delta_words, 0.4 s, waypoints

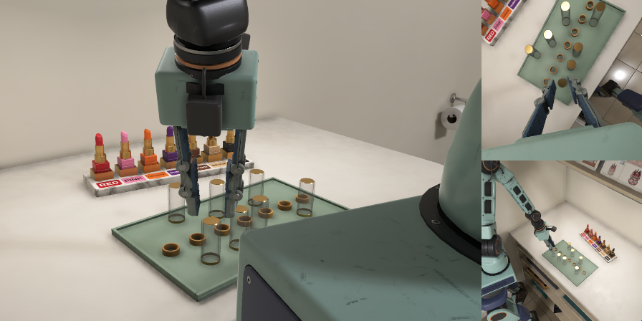R -26 232 514, 2 94 34, 100 0 -5, 32. Camera 328, 1 34 94, 100 -4 0

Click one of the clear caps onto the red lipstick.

R left 1 down 29
